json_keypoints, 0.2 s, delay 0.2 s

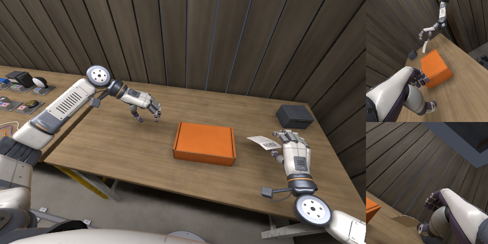R 481 -269 154, 86 5 -50, 50 3 87, 45, tips 15 12 124, 21 71 126, 4 72 125, -12 72 122, -28 74 109. L 501 222 163, 1 -17 -98, -11 98 -17, 52, tips 15 -14 124, 21 -81 125, 4 -80 125, -13 -81 122, -28 -83 110. Base. Camera 128 14 591, 66 11 -74, 17 -99 0
{"right": {"points": [377.5, -275.5, 214.0, 464.9, -270.3, 125.8, 497.3, -268.3, 181.9], "thumb": [15.4, 11.7, 124.4], "index": [20.9, 71.4, 125.5], "middle": [3.8, 71.7, 125.2], "ring": [-12.5, 71.9, 121.6], "little": [-27.8, 73.9, 109.1]}, "left": {"points": [499.5, 243.1, 281.3, 497.4, 257.5, 156.8, 505.1, 187.1, 169.3], "thumb": [15.3, -13.5, 124.4], "index": [21.3, -80.6, 125.4], "middle": [4.0, -80.3, 125.4], "ring": [-12.9, -81.2, 121.8], "little": [-27.7, -82.9, 109.6]}, "base": [0.0, 0.0, 0.000]}

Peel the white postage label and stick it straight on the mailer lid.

{"right": {"points": [386.6, -275.4, 224.3, 476.0, -270.1, 139.3, 504.8, -268.3, 189.3], "thumb": [15.5, 11.6, 124.4], "index": [20.9, 62.9, 125.5], "middle": [3.8, 63.8, 125.2], "ring": [-12.5, 64.0, 121.6], "little": [-27.9, 66.0, 109.1]}, "left": {"points": [499.5, 243.0, 281.3, 497.4, 257.5, 156.9, 505.1, 187.0, 169.4], "thumb": [15.4, -13.6, 124.4], "index": [21.3, -80.4, 125.3], "middle": [4.0, -80.9, 125.5], "ring": [-12.9, -81.4, 121.9]}, "base": [0.0, -0.1, 0.000]}
